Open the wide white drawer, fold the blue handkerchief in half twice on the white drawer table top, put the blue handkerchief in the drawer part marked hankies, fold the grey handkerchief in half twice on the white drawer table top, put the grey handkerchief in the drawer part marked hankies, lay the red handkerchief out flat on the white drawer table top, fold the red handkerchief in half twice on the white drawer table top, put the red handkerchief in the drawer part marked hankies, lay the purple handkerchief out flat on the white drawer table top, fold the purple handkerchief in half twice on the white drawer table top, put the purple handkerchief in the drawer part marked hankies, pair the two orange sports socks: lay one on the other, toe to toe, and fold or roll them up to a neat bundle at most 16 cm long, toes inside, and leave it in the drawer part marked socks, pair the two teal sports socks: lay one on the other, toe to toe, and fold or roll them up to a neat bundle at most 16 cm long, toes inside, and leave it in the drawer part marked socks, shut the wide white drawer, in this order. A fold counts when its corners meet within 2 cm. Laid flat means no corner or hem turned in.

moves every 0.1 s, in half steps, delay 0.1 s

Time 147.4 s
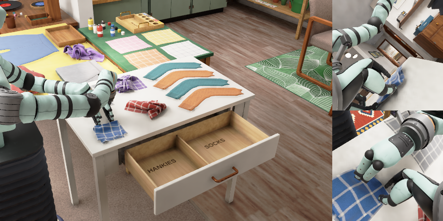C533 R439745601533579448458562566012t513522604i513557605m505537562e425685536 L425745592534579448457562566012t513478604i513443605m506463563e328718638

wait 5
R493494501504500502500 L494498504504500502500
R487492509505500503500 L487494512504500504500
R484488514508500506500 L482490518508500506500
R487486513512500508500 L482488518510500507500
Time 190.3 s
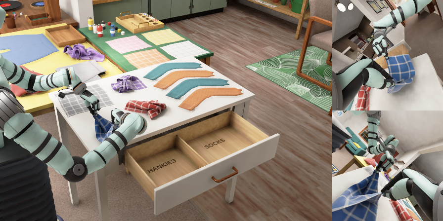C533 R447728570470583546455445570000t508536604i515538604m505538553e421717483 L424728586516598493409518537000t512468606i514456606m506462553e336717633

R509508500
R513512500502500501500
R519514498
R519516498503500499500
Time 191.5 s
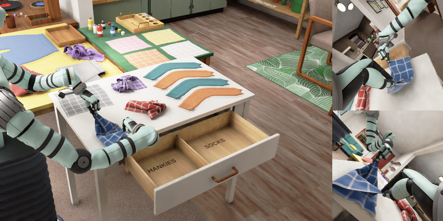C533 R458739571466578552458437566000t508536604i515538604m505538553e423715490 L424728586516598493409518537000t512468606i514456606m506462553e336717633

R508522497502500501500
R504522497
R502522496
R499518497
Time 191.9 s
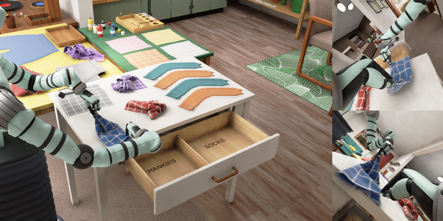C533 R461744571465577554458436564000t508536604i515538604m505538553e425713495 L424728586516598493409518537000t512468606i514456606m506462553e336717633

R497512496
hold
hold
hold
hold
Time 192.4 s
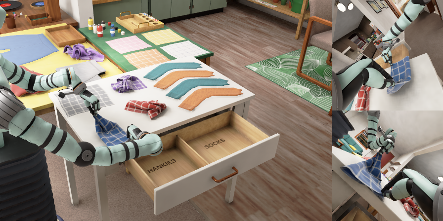C533 R462747570465577553458436565000t508536604i515538604m505538553e425712497 L424728586516598493409518537000t512468606i514456606m506462553e336717633

hold
Rt507515494
R494494495502500501500t506507497i501495497m500499503
R495494493t505496500i498509501m500500505
R496496491501502498500t505489501i497517502m500498507
R498494486t505488501m500499507
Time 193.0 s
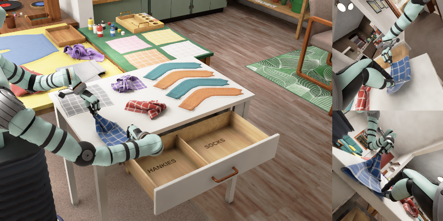C533 R462747570465576554458436564000t508534603i515541604m505537557e426712497 L424728586516598493409518537000t512468606i514456606m506462553e336717633

R500494482t504490501i498511501
R501494480t501497500i499503500m500500502
R503492481
R503490481i500499500
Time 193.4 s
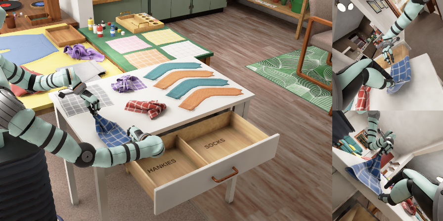C533 R465746566466577554458436564008t513524604i512555606m505536562e426711495 L424728586516598493409518537000t512468606i514456606m506462553e336717633

R503488481500500500500
R498490486
hold
R490498497
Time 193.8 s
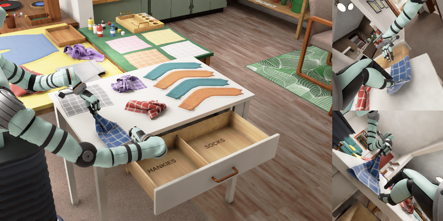C533 R466745564465576554458436564008t513525604i513554606m505536562e427710494 L424728586516598493409518537000t512468606i514456606m506462553e336717633

hold
R490496497500502500500t500497500i500503499 L496500498
R490494497499506502500 L497496496
R488492496499512506500i500502500 L497492496
R485488495497518510500 L500488496
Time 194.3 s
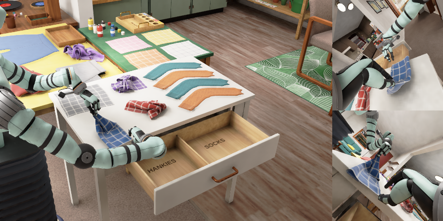C533 R466744564466576555463435566011t513522604i513556605m505536562e426712491 L424727585516598493409518537000t512468606i514456606m506462553e337717633

R483486494496524512500 L501484494
R484488492498526513500 L501484494
R486490493500526513500 L503484495
R485490495498524513500 L503486495502500501500
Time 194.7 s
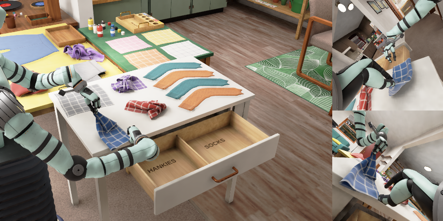C533 R464742563469575559479434572012t513522604i513556605m505536562e420718484 L425724585516598493409518537000t512468606i514456606m506462553e339715633

R482490496498524513500 L504488493
R482492496501524512500e484512487 L504490493
R482494496501524512500 L502494492
R483494494498524513500 L502494492
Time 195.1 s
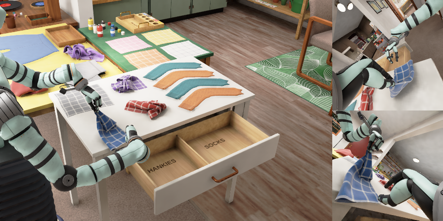C533 R461740562473573563499434575012t513522604i513556605m505536562e413723477 L427722583516599493409517537000t512468606i514456606m506462553e342714633

R482496496500524513500 L504496493
R481496497500526513500 L504496493
R481498497500524513500 L504498491
R479498498500524513500 L504498491
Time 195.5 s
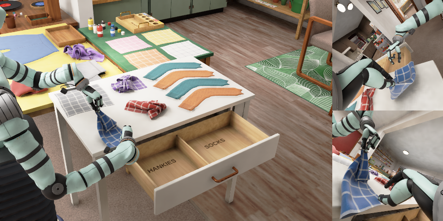C533 R458739562479571567520436574012t513522604i513556605m505536562e405727471 L428721582516599494409517537000t512468606i514456606m506462553e344713632

R479498498500524513500 L504498491
R479498498503524513500 L505498489
R478498500503524513500 L505498489
R477500502500524513500 L505500489
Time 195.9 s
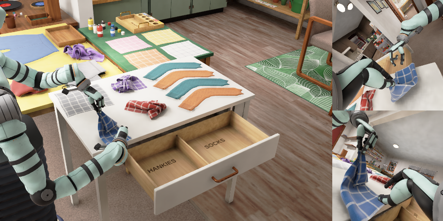C533 R454738561485568571542439567012t513522604i513556605m505536562e394731466 L430720580516599493409517537000t512468606i514456606m506462553e347712631

R478500500500524513500 L505500489
R480500499502518510500 L504500493
R487500500501512507500 L502500496
R493500501 L499500497
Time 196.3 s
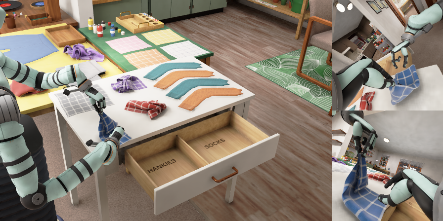C533 R450738562489567573555443561012t513522604i513556605m505536562e389732464 L432720578516599493409517537000t512468606i514456606m506462553e349712629

R496500500500502500500
R496500500
hold
hold
hold
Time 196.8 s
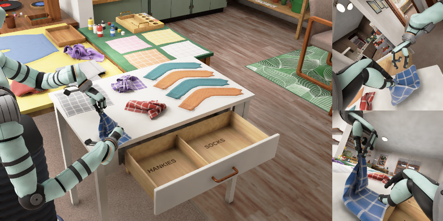C533 R450738562490567574557443559012t513522604i513556605m505536562e387733464 L432720578516599493409517537000t512468606i514456606m506462553e349712629

L496498500
R496500500
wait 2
L487504509
L479508519
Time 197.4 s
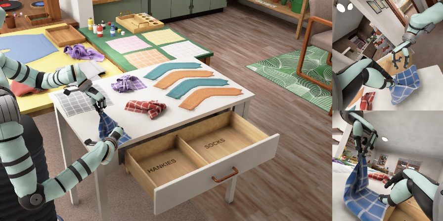C533 R450738562490567574557443560012t513522604i513556605m505536562e387733464 L432720578516599493409517537000t512468606i514456606m506462553e349712629

L472512529
L467516535e467510517
L467516535
L471514532
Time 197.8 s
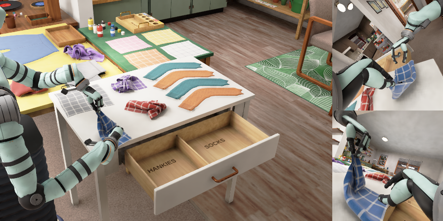C533 R450738562490567574557443560012t513522604i513556605m505536562e387733464 L427722584516598494409517537000t512468606i514456606m506462553e342714633

L472514529
L474514530
L475512528
L477514524
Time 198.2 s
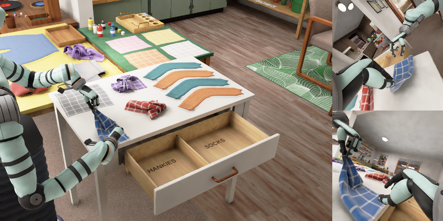C533 R450738562490567574557443560012t513522604i513556605m505536562e387733464 L422725591516598493409518537000t512468606i514456606m506462553e334715637

L482510518
L488504510
L499494493
L509484478
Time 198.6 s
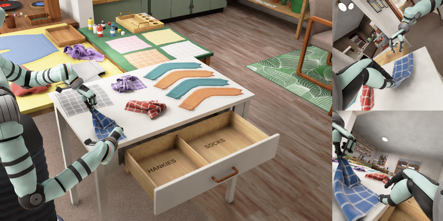C533 R450738562490567573557443560012t513522604i513556605m505536562e387733464 L418727596516598493409517537000t512468606i514456606m506462553e329715640

R496500498500502500500 L515478470
R492498498502506501500 L518476464
R476492495503512504500 L519476462
R455486491503520504500e452518521 L519476462
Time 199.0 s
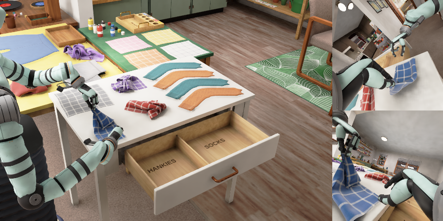C533 R449738562492566574559443557012t513522604i513556605m505536562e383734464 L423722589516599493409517537000t512468606i514456606m506462553e338713637

R445480490503524504500e427522530 L517480462
R442480491504524504500 L518484464
R454490493503520504500 L518490464e537496471
R471498495503516504500e462506532 L518498464
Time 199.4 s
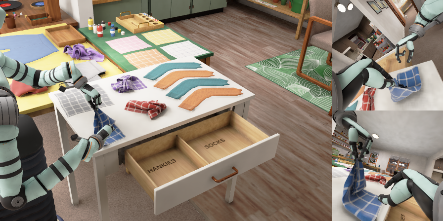C533 R440734560502565576569444546012t513522604i513556605m505536562e367736467 L427718582516599494409517537000t512468606i514456606m506462553e345711634

R481500497503516504500e477504529 L521500463
R486502497500516504500e483504530 L520500465
R490502497499512502500e494504526 L513500473501500498500
R494502499500506500500e508504520 L506500483
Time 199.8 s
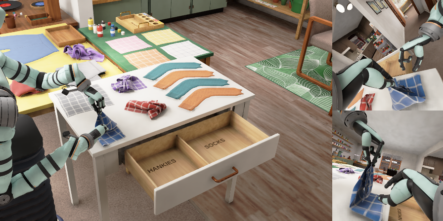C533 R435733559510564576576446536012t513522604i513556605m505536562e356737472 L432718575516599494409517537000t512468606i514456606m506462553e351711627

Re516506517 L501500489
R496502498500502500500
hold
hold
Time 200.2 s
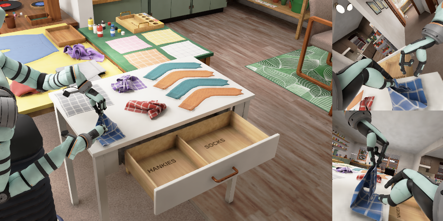C533 R435733559512564576577446534012t513522604i513556605m505536562e354737473 L433718572516598494409517537000t512468606i514456606m506462553e353711625

hold
hold
hold
hold
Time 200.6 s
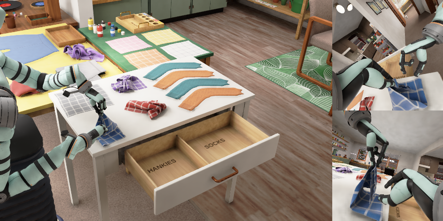C533 R435733559512564576577446533012t513522604i513556605m505536562e353737473 L433718572516598494409517537000t512468606i514456606m506462553e353711625

hold
hold
R496502498
hold
hold
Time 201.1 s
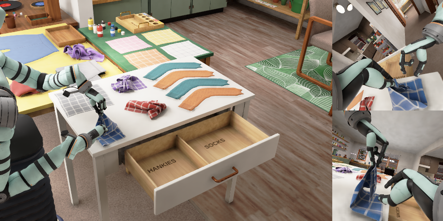C533 R435733559512564576577446533012t513522604i513556605m505536562e353737473 L433718572516598494409517537000t512468606i514456606m506462553e353711625

hold
hold
hold
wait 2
R500502496e532504498 L498500495
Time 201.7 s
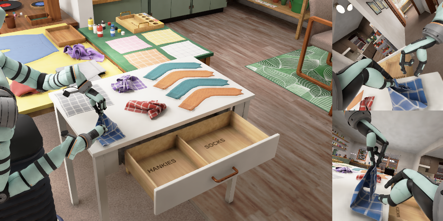C533 R435733559512564576577446533012t513522604i513556605m505536562e353737473 L433718572516598494409517537000t512468606i514456606m506462553e353711625

R503504490e539504488 L500498491
R505504485e541502485 L504498487
R507504481e539500484 L506498483
R507504481 L507498481
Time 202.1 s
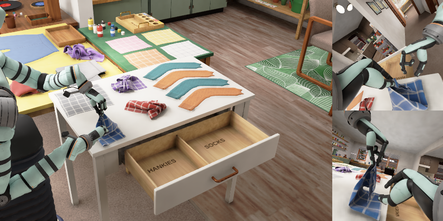C533 R436734557512564576577446534012t513522604i513556605m505536562e356736468 L434718571516598494409517537000t512468606i514456606m506462553e354711624

R507506481 L506498483
R507504481 L506498483
R507504481 L506498483e520480501
R505504485 L504498487e518474509
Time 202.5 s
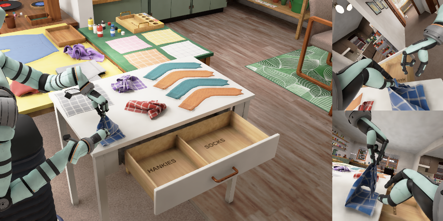C533 R438734553512564576577446533012t513522604i513556605m505536562e359735463 L437717567516598494409517537000t512468606i514456606m506462553e357710622

R503504490 L502498492e513478509
hold
R496502498500498500500
hold
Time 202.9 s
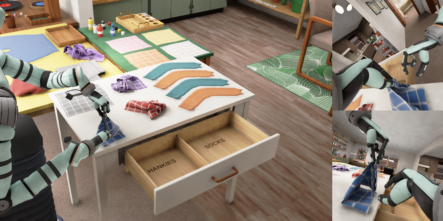C533 R440735551512564576577446534012t513522604i513556605m505536562e361734460 L438717565516598494409517537000t512468606i514456606m506462553e359706623

R496502500500500500500
hold
L496500500499500502500
R498500499e549494482
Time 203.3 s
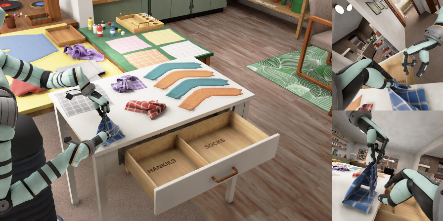C533 R439735551512564576577446534012t513522604i513556605m505536562e361734460 L438717565516598494409517537000t512468606i514456606m506462553e359706623

Re577480453
Re585474451
Re581474462
Re577474471
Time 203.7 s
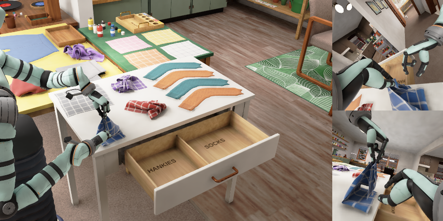C533 R440735551512564576577446534012t513522604i513556605m505536562e370729450 L438717565516599493409517537000t512468606i514456606m506462553e359706623

Re574472477
Re573470483
Re573468487
Re576466491
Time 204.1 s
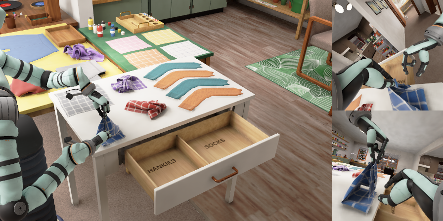C533 R440735551512564576577446534012t513522604i513556605m505536562e384721441 L438717565516599493409517537000t512468606i514456606m506462553e359706623

Re578462492
R496502500t500499500i500501500e582458496
R490502502501504503500t500493500i500507500e557476506
R485502504500512504500e522504518
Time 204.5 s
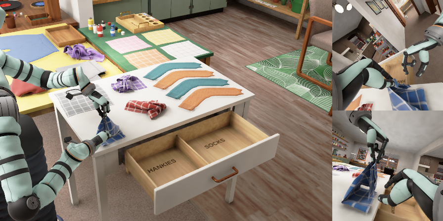C533 R440735551512564576577446534012t513522604i513557605m505536562e393714438 L438717565516599493409517537000t512468606i514456606m506462553e359706623

R478502504502520505500e495528529 L494500499
R474504507503526508500e477544538
R477506511503528508500
R480508513503528508500
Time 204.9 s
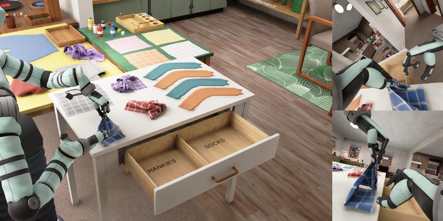C533 R436735552521564574584450519022t513515604i513563605m505536562e387721442 L438717565516599493409517537000t512468606i514456606m506462553e359706623

R484508514502528510500
R486508515502528510500
R488510514503528508500
R492510516504526506500e475536568
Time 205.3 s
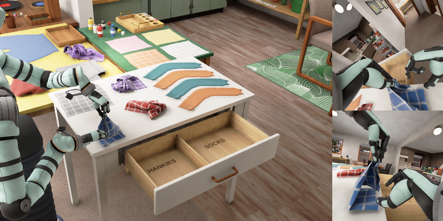C533 R434737555531564570589455502022t513515604i513563605m505536562e378729451 L438717565516599493409517537000t512468606i514456606m506462553e359706623

R500512518504522506500
R508514520504520506500
R513514520502516505500
R515512519501512503500
